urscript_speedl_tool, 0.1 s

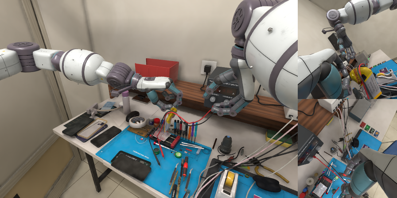R 207 254 459, -54 74 41, 63 68 -38, 29, tips 22 32 153, 30 81 155, 6 81 154. L 93 312 517, 60 78 -16, -75 62 22, 0, tips 24 -45 133, 27 -68 135, 9 -55 79. Camera 560, -1 47 88, 100 2 0

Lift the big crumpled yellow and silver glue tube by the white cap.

speedl(in_tool([0.136, 0.017, 0.038, -0.46, 0.37, -0.29]), a=5) # right
rq_move(211) # right
set_thumb([-0.009, 0.021, 0.000]) # right
set_index([0.000, -0.016, 0.000]) # right
set_middle([0.008, -0.016, 0.000]) # right
speedl(in_tool([-0.002, 0.002, -0.001, 0.00, 0.00, 0.00]), a=5) # left
rq_move(254) # left
set_thumb([0.000, 0.000, 0.000]) # left
set_index([0.000, 0.000, 0.000]) # left
set_middle([0.000, 0.000, 0.000]) # left
